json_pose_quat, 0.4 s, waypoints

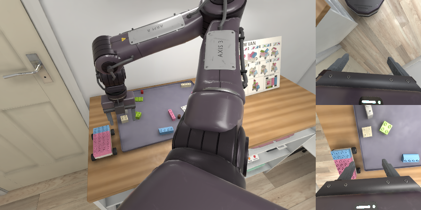R 391 -354 104, 1 1 -100, -73 -68 -1, 76. L 503 89 140, 0 0 -100, 0 100 0, 110. Base. Head -63 43. Camera 92 -76 546, 33 -65 -69, -89 -45 0
{"right": {"position": [0.391, -0.354, 0.104], "rotation": [0.006, -0.917, 0.398, -0.002], "gripper": 0.076}, "left": {"position": [0.503, 0.089, 0.140], "rotation": [0.001, 0.000, -1.000, -0.001], "gripper": 0.110}, "base": [0.000, 0.000, 0.000], "head": [-1.098, 0.752]}

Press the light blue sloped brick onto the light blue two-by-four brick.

{"right": {"position": [0.258, -0.434, 0.081], "rotation": [0.001, -0.907, 0.422, -0.001]}, "left": {"position": [0.503, 0.090, 0.140], "rotation": [0.000, 0.000, -1.000, 0.000]}}
